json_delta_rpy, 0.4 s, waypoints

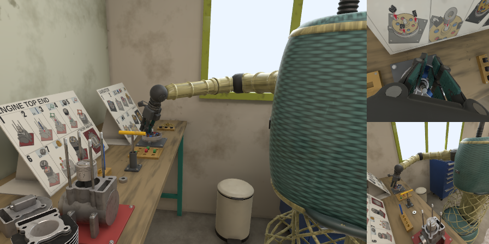R 837 -294 70, 45 -17 -88, -20 -98 9, 15. Base. Camera 164 753 422, 39 -89 -24, -92 -40 2

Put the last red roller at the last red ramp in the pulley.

{"arm": {"position": {"x": -2.2, "y": 6.9, "z": 33.0}, "rotation": {"roll": 0.3, "pitch": -0.7, "yaw": 3.4}}}
